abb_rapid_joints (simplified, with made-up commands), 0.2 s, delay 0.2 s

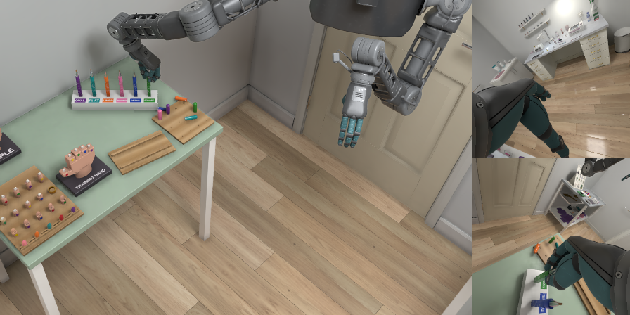R joints 74 40 126 72 -95 -92 163, 141 -685 889, -1 -11 -99, 13 98 -11, 7, tips 13 35 124, 24 57 125, 6 57 125, -11 43 56. L joints 25 -9 -37 120 -16 -115 29, 460 -3 1137, 0 0 -100, -100 0 0, 96, tips 15 12 123, 21 -106 124, 4 -106 125, -13 -107 122. Torso joints 467. Base. Camera 1638 -170 2301, -65 -7 -76, -19 98 7
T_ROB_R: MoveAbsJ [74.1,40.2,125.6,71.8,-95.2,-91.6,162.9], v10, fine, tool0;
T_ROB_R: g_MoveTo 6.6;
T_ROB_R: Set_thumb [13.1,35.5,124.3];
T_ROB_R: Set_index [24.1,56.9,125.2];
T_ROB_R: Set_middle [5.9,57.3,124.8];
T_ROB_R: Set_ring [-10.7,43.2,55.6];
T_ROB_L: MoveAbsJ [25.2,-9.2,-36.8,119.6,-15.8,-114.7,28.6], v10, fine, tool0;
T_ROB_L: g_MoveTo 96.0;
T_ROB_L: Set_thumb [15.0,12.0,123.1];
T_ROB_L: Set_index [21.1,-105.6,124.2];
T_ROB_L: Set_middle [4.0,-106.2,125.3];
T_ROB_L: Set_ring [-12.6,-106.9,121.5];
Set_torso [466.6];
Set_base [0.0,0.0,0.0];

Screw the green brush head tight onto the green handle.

T_ROB_R: MoveAbsJ [72.2,33.1,121.5,72.7,-103.6,-87.5,138.0], v150, fine, tool0;
T_ROB_R: g_MoveTo 14.2;
T_ROB_R: Set_thumb [12.1,32.5,124.3];
T_ROB_R: Set_index [24.0,61.3,125.3];
T_ROB_R: Set_middle [5.9,61.4,124.9];
T_ROB_R: Set_ring [-10.8,43.3,55.7];
T_ROB_L: MoveAbsJ [25.3,-9.2,-36.8,119.6,-15.8,-114.8,28.6], v10, fine, tool0;
